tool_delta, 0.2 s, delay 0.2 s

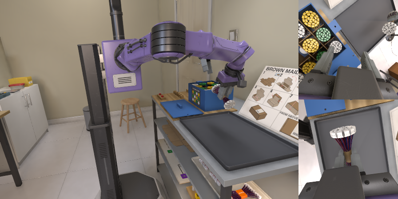R 319 233 759, -8 90 43, 98 0 20, 17. L 332 153 1020, 9 89 -45, -57 -32 -75, 68. Base. Camera 407, -2 29 96, 100 7 0

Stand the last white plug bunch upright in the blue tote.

R613517508500531501491 L511558482480520500500 B500500500
